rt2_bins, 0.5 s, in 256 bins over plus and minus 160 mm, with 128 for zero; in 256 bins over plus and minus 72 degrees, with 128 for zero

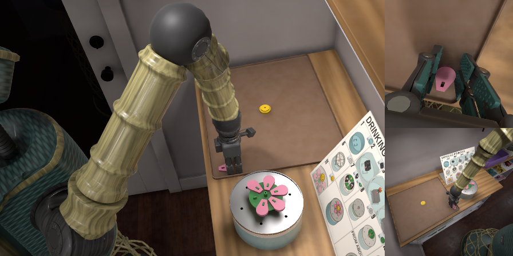R 581 -165 24, 0 1 -100, -57 -82 -1, 31. Base. Camera 90 -832 1142, 33 59 -74, 76 -63 -16

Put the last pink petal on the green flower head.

0 128 128 150 128 128 128 255 128 128 128
